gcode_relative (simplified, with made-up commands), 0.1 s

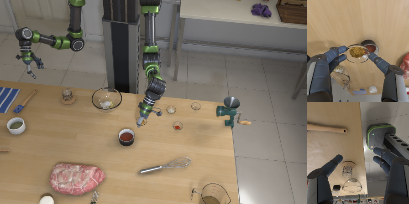R 411 -411 132, 0 26 -97, -100 0 0, 74, tips 0 -46 145, 12 44 146, -12 45 147. L 684 289 145, -4 -19 -98, 97 -25 1, 52, tips 0 34 145, 12 -34 146, -12 -35 147. Base. Camera 1695 443 1412, -67 -7 -74, -15 99 5

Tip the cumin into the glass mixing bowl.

T1 G91 G1 X0.0 Y0.0 Z0.0 A0.0 B0.0 C0.0 S74.1
T2 G91 G1 X-15.6 Y-21.3 Z0.2 A2.3 B-0.3 C-4.7 S37.0
